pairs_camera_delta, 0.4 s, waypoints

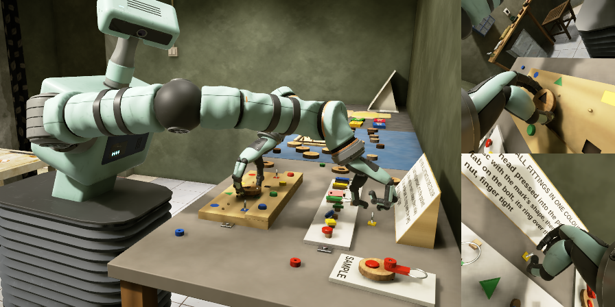R 281 114 778, 0 97 23, 93 9 -37, 7, tips 14 25 90, 15 53 91, 5 37 62. L 44 75 892, 0 97 24, 72 -16 67, 46, tips 13 -10 104, 20 -69 106, 5 -70 105. Base. Camera 1118, 1 -97 -23

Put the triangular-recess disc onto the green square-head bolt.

R: position x=+0 y=+0 z=+0 rotation rx=+0.1 ry=-0.1 rz=+0.0 grip=+1 thumb thumb_x=+0 thumb_y=+0 thumb_z=+0 index index_x=+1 index_y=+0 index_z=+0 middle middle_x=+0 middle_y=+0 middle_z=+0 | L: position x=+0 y=+10 z=+2 grip=-15 thumb thumb_x=+1 thumb_y=-13 thumb_z=-2 index index_x=-1 index_y=+6 index_z=+0 middle middle_x=+0 middle_y=+6 middle_z=-1 | base forward=+0 left=+0 turn_left=+0.0
